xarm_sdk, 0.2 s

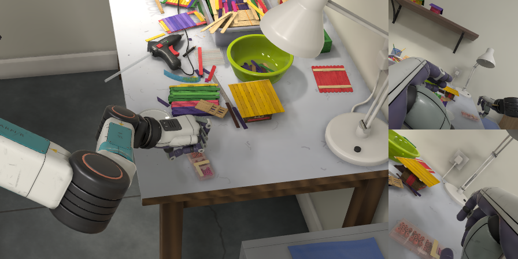R 553 -414 70, 34 -22 -92, 77 -50 40, 25, tips 16 18 106, 16 79 105, 6 36 87, -9 32 78, -18 32 71. L 393 64 221, -12 -96 -25, -92 20 -33, 93, tips 15 10 122, 21 -103 119, 4 -105 123, -13 -106 119, -28 -102 98. Camera -284 -944 1097, 60 38 -70, 57 -82 4
right.set_servo_cartesian([553.0, -414.1, 70.3, 156.2, -0.2, 57.0])
right.set_gripper_position(228)
right.move_thumb(16.3, 17.7, 106.3)
right.move_index(16.3, 78.9, 105.4)
right.move_middle(6.0, 36.3, 86.7)
right.move_ring(-8.5, 31.6, 78.3)
right.move_little(-18.5, 32.0, 70.8)
left.set_servo_cartesian([392.7, 64.4, 220.9, -127.9, -65.5, -151.8])
left.set_gripper_position(850)
left.move_thumb(15.0, 9.8, 122.0)
left.move_index(21.3, -103.4, 119.1)
left.move_middle(4.0, -104.9, 122.9)
left.move_ring(-12.6, -105.6, 119.4)
left.move_little(-28.4, -101.5, 98.4)

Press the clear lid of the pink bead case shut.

right.set_servo_cartesian([554.0, -415.9, 74.1, 155.2, 0.1, 57.1])
right.set_gripper_position(229)
right.move_thumb(15.6, 17.8, 106.2)
right.move_index(15.9, 78.9, 105.6)
right.move_middle(6.0, 36.4, 86.7)
right.move_ring(-8.6, 31.4, 77.3)
right.move_little(-18.0, 32.3, 70.7)
left.set_servo_cartesian([392.8, 64.3, 220.8, -127.9, -65.5, -151.7])
